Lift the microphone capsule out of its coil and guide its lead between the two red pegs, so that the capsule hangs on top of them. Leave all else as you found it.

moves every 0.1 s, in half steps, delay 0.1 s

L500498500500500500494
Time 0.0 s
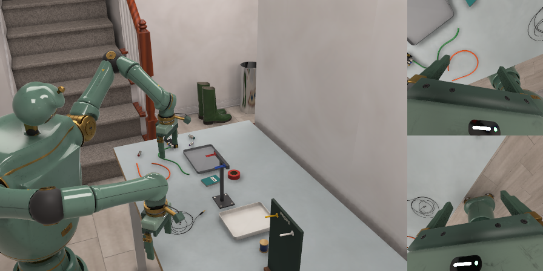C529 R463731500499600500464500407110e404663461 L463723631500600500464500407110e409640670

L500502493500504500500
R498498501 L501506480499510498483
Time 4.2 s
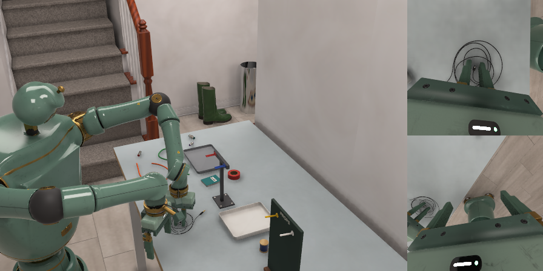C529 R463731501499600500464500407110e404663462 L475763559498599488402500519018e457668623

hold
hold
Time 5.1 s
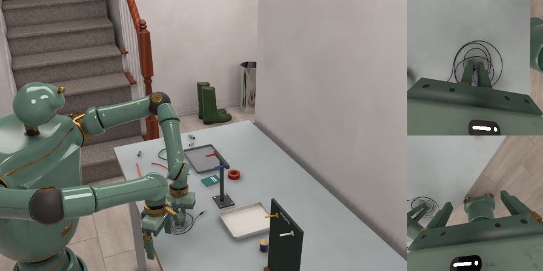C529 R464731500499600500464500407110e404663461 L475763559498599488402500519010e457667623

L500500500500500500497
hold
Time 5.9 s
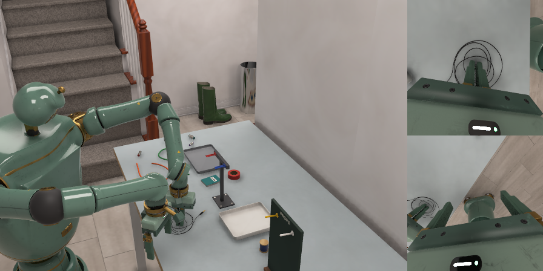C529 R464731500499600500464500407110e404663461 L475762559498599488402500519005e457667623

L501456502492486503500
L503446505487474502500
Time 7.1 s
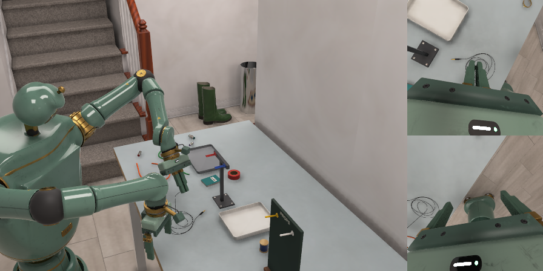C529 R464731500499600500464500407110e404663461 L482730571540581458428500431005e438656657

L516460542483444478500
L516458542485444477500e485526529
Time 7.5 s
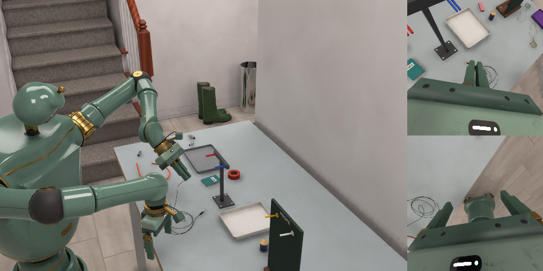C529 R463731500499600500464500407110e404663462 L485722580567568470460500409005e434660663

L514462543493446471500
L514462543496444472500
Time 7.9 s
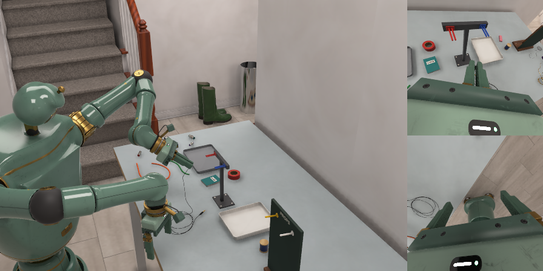C529 R463731500499600500464500407110e404663462 L489714589586552497498499400005e438656657

L522472541507448474500e539468424
L524476537506454477500e534484432
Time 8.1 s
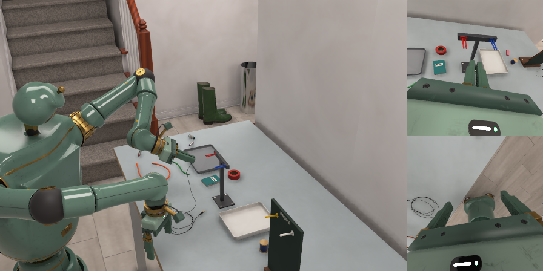C529 R463731500499600500464500407110e404663462 L491711593589543514516499401005e442652649

L531480532507462481500e529508457
L532486527506474487500e520520480
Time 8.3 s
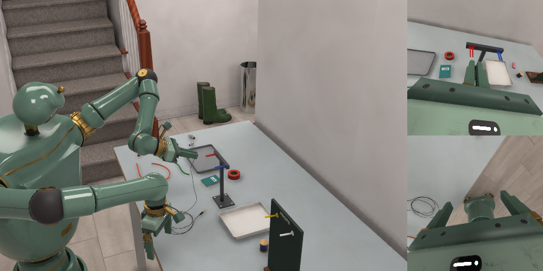C529 R463731500499600500464500407110e404663462 L494708597589536527529499404005e445653645

L527494518504486495500e511520498
L516498509502494499500e505516504
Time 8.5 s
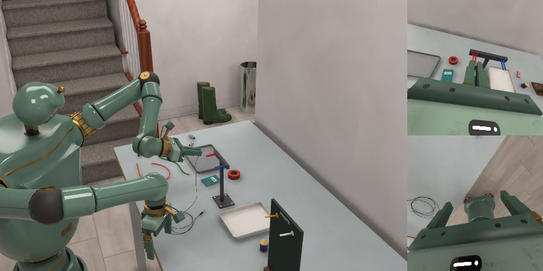C529 R464731500499600500464500407110e404663461 L497708599588534533535500406005e446655644

L505498504
hold
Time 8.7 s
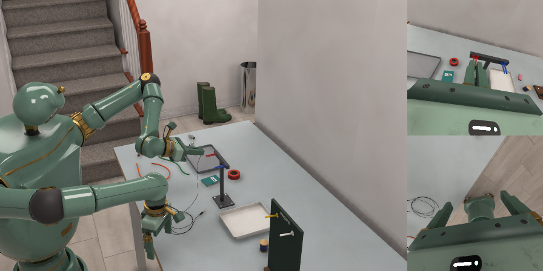C529 R463731500499600500464500407110e404663461 L498708599588533534536500407005e446656645

hold
hold
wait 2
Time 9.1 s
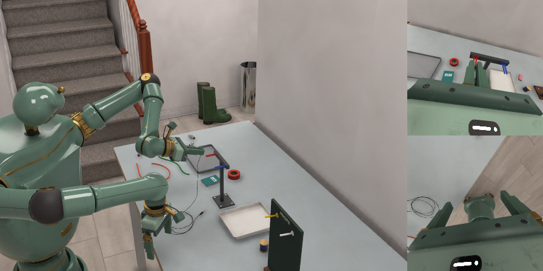C529 R464731500499600500464500407110e404663461 L498708599588534534536500407005e446656645

L497500499
hold
hold
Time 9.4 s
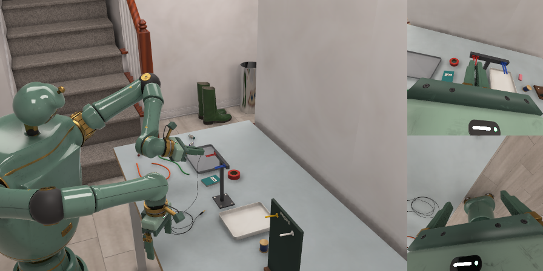C529 R464731500499600500464500407110e404663461 L498708599588534534536500407005e446656645

hold
L503500501
L507500503
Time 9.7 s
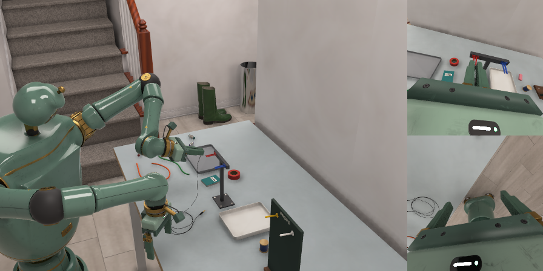C529 R463731500499600500464500407110e404663461 L498708599588534534536500407005e446656645

L512500504
L518500505
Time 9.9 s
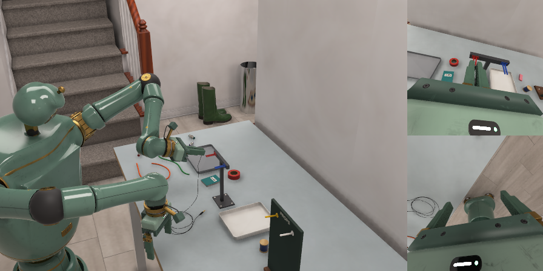C529 R463731500499600500464500407110e404663461 L500708599588534534536500407005e446656645

L522500507
L520500508
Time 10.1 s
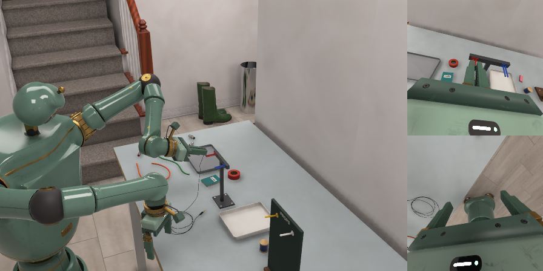C529 R464731500499600500464500407110e404663461 L502708600588534534536500407005e446657646

L518500509
L517500508
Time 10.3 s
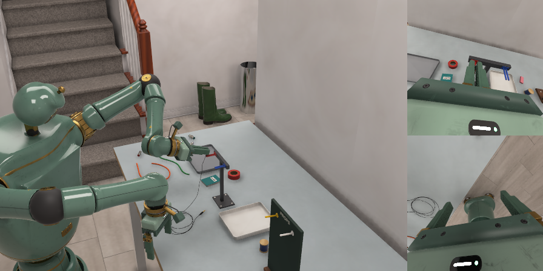C529 R464731500499600500464500407110e404663461 L504708601588534534536500407005e446658647

L517500508
L517500508
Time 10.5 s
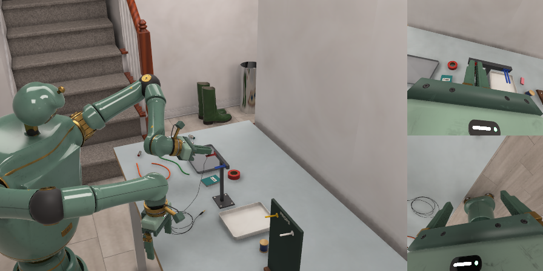C529 R463731500499600500464500407110e404663461 L506708602588534534536500407005e446658647

L513502506
L508506504
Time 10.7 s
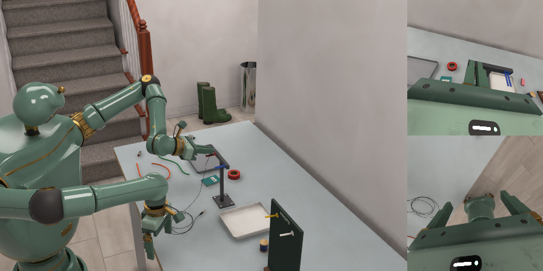C529 R464731500499600500464500407110e404663461 L508709602588534534536500407005e446659648

L503506501
L500504500
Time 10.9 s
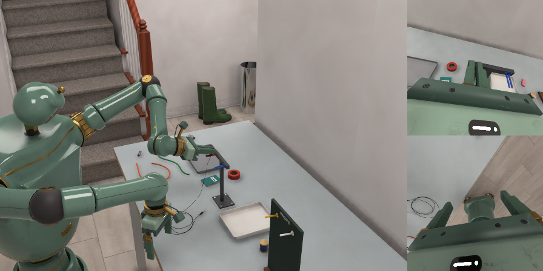C529 R464731500499600500464500407110e404663461 L509710602588534534536500407005e446659648

hold
hold
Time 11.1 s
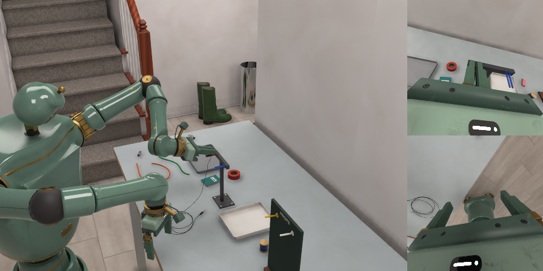C529 R464731500499600500464500407110e404663461 L509710602588534534536500407005e446659648

hold
L498500501502500499521
hold
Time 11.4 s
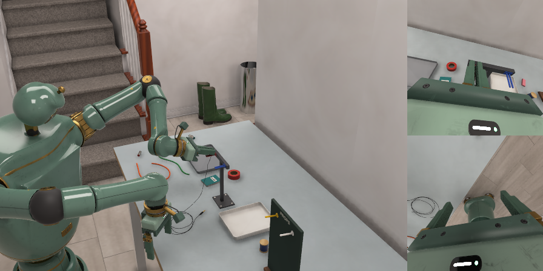C529 R463731500499600500464500407110e404663461 L509710602588533534536500407009e446659648

L500500500500500500500
L499498498
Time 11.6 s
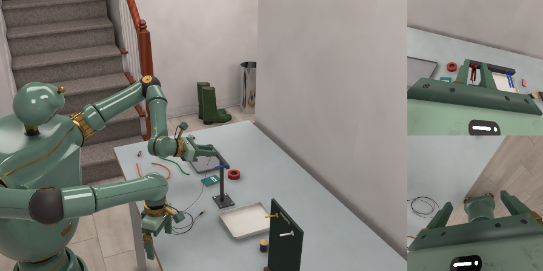C529 R464731500499600500464500407110e404663461 L509710603588533534536501407026e446659647

L493496497498500501505
L485492496499500503500
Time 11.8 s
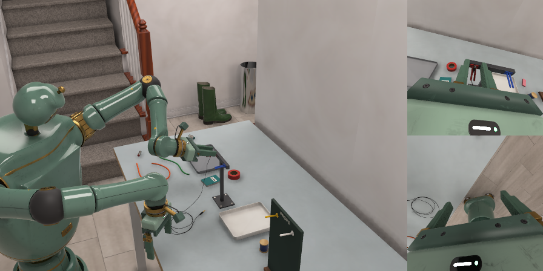C529 R464731500499600500464500407110e404663461 L508710602588533534536500407031e446659647

L472484490497500507509
L456474484495500511500
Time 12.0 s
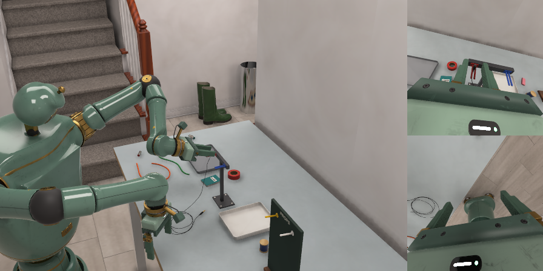C529 R464731500499600500464500407110e404663461 L506709601587536533536500407040e445658648

L445468479494500513500
L440464475494500516500
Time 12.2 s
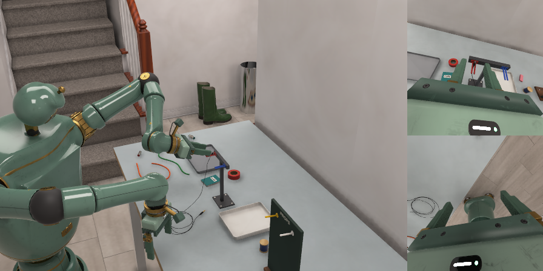C529 R463731500499600500464500407110e404663461 L500705599586540532535500406040e444654648

L441464477494500516500e484464494
L446466480496500515500e485468496
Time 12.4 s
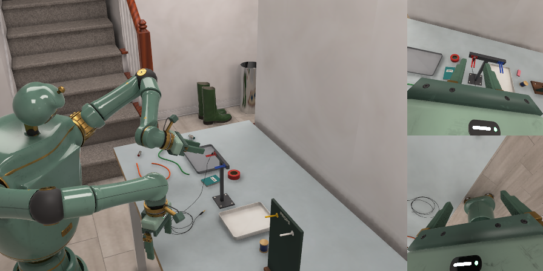C529 R463731500499600500464500407110e404663461 L494702597583546531535500406040e442650647

L460474486496498512500
L472484490496498508500
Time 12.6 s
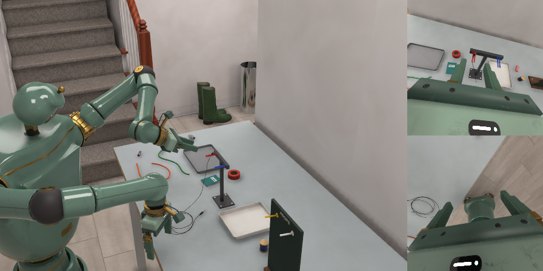C529 R463731501499600500464500407110e404662462 L489699595581550531535500406040e441647647

L486490493498500504500
hold
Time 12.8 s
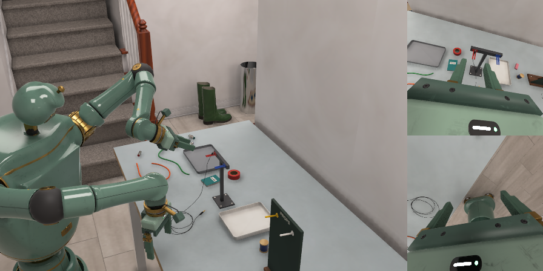C529 R463731500499600500464500407110e404663462 L487698594580552530535500406040e440646646

L498498501
hold
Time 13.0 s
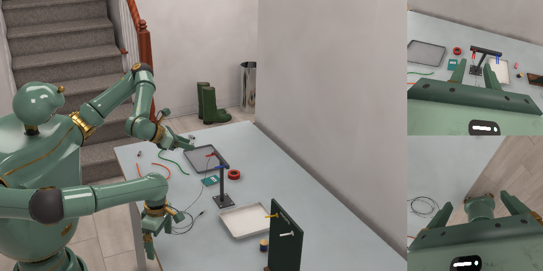C529 R464731500499600500464500407110e404663462 L487698594580552530535500406040e440646646

hold
hold
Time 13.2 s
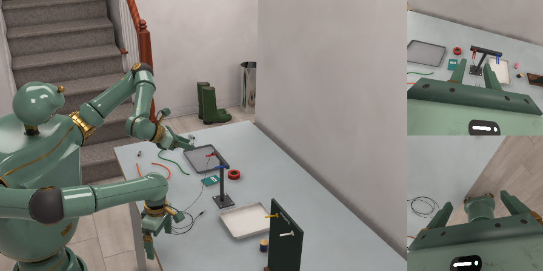C529 R463731500499600500464500407110e404663462 L487698594580552530535500406040e440646646

hold
hold
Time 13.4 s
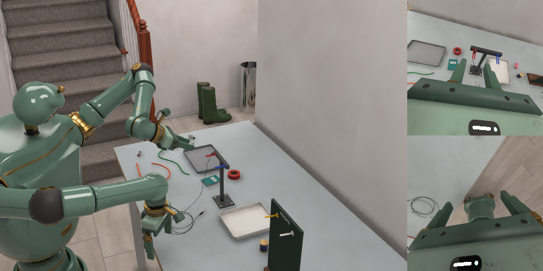C529 R464731500499600500464500407110e404662462 L487698594580552530535500406040e440646646

hold
hold
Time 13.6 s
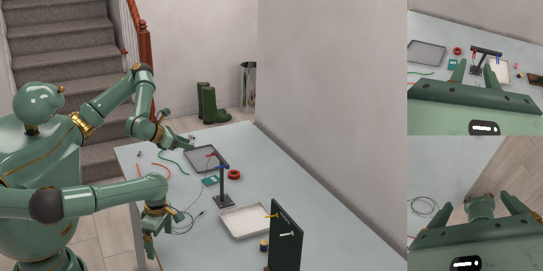C529 R464731500499600500464500407110e404662462 L487698594580552530535500406040e440646646

done
